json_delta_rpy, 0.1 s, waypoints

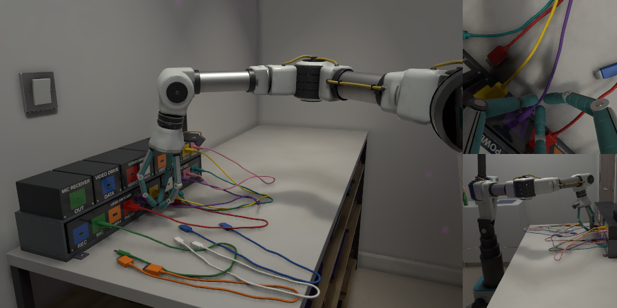R 705 -194 42, 23 -1 -97, -25 97 -6, 8, tips 0 -10 200, 11 6 199, -8 5 199. Base. Camera 199 549 393, 37 -89 -25, -93 -38 -1

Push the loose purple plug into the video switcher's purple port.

{"arm": {"position": {"x": 0.0, "y": 0.0, "z": 0.1}, "rotation": {"roll": 0.3, "pitch": 0.0, "yaw": -0.7}, "grip": 0.00, "thumb": {"thumb_x": 0.0, "thumb_y": 6.0, "thumb_z": 0.0}, "index": {"index_x": -4.0, "index_y": -3.0, "index_z": 0.0}, "middle": {"middle_x": 4.0, "middle_y": -3.0, "middle_z": 0.0}}, "base": {"forward": 0.0, "left": 0.3, "turn_left": 0.0}}
